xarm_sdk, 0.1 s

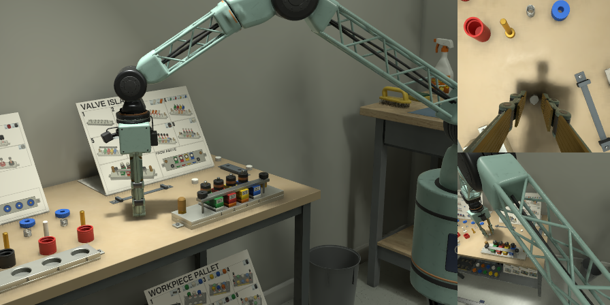R 345 -907 28, 0 0 -100, -91 -40 0, 38. Base. Camera 1758 -305 621, -93 -23 -28, -23 97 -2
arm.set_servo_cartesian([345.2, -907.4, 27.6, 179.9, -0.3, -66.1])
arm.set_gripper_position(183)
base.move(0.0, 0.0, 0.0)

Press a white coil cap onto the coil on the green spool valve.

arm.set_servo_cartesian([345.2, -907.2, 27.6, 179.9, -0.3, -65.6])
arm.set_gripper_position(0)
